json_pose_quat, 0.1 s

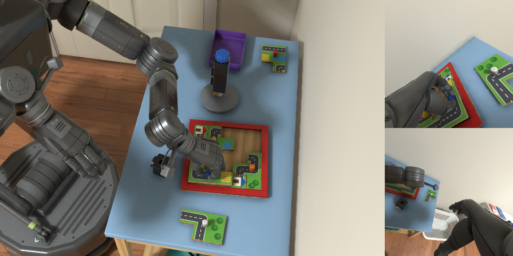R 402 -124 283, 0 0 -100, 100 0 0, 96, tips 15 -12 123, 21 106 124, 4 106 125, -13 107 122, -28 104 102. L 611 90 48, 1 6 -100, -91 -40 -3, 7, tips 15 -35 124, 24 -55 126, 6 -59 126, -10 -41 63, -21 -39 57. Base. Camera 868 -474 1162, -27 50 -82, 88 48 1
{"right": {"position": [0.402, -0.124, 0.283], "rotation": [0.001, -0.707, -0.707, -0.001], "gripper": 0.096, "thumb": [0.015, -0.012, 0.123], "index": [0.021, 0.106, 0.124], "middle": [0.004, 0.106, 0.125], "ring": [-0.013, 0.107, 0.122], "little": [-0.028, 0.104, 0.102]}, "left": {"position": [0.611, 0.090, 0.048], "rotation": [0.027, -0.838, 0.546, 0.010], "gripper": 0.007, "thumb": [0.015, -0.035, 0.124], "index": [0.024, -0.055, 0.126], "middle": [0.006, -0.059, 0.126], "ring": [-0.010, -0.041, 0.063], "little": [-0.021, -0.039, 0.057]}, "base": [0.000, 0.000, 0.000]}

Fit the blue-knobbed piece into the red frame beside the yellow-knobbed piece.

{"right": {"position": [0.402, -0.123, 0.283]}, "left": {"position": [0.611, 0.090, 0.044], "rotation": [0.027, -0.837, 0.546, 0.009], "gripper": 0.000, "thumb": [0.015, -0.039, 0.123], "index": [0.023, -0.054, 0.125], "middle": [0.006, -0.056, 0.125]}}
